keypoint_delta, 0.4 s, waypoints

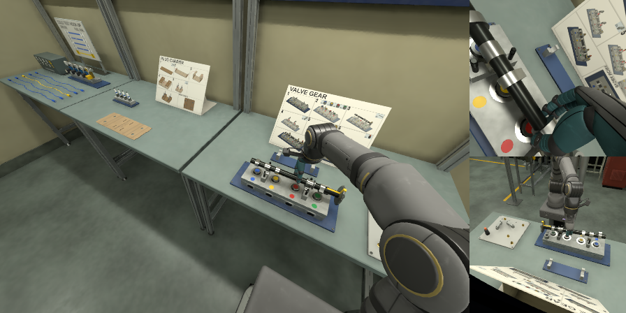R 230 493 378, -8 92 -37, 30 38 87, 21, tips 12 23 105, 21 55 105, 6 58 106. Base. Camera 596, 0 71 70, 100 0 0

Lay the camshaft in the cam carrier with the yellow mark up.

R501503501502502509493492483t504532485i497484494m499483492
